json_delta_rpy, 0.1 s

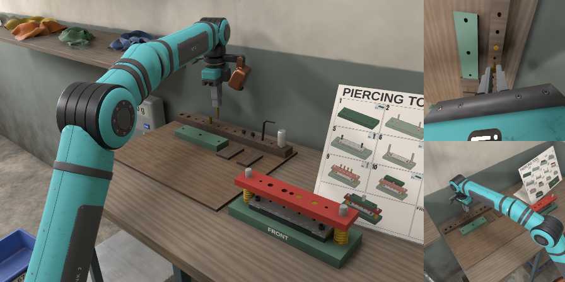R 961 1 118, 0 1 -100, 100 0 0, 10. Base. Camera -111 -486 572, 81 39 -45, 40 -91 -6

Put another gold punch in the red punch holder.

{"arm": {"position": {"x": -12.0, "y": -11.3, "z": 12.4}, "grip": 0.00}}
